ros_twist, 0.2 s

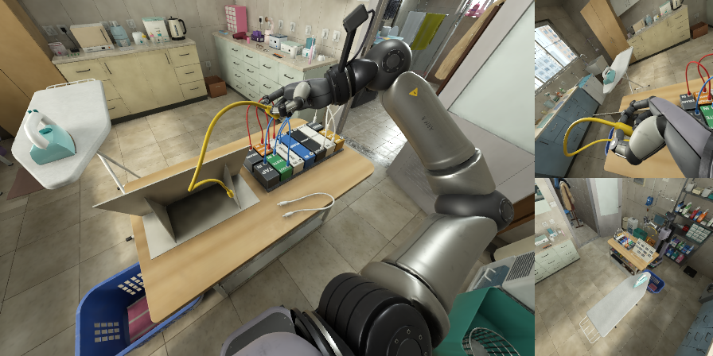R 382 -178 1216, -18 95 -26, 94 9 -33, 3, tips 15 28 91, 19 48 92, 5 38 52, -8 36 47. Base. Head -28 48. Camera 120 -39 1375, 59 -31 -74, -47 -88 0

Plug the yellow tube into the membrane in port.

twist: {linear: {x: 0.000, y: 0.000, z: 0.000}, angular: {x: 0.00, y: 0.00, z: 0.00}}
gripper: {position: 0.000}
thumb: {thumb_x: 0.000, thumb_y: 0.000, thumb_z: 0.000}
index: {index_x: 0.000, index_y: 0.000, index_z: 0.000}
middle: {middle_x: 0.000, middle_y: 0.000, middle_z: 0.000}
ring: {ring_x: 0.000, ring_y: 0.000, ring_z: 0.000}
cmd_vel: {linear: {x: 0.000, y: 0.000}, angular: {z: 0.00}}
head: {pan: 0.00, tilt: 0.00}
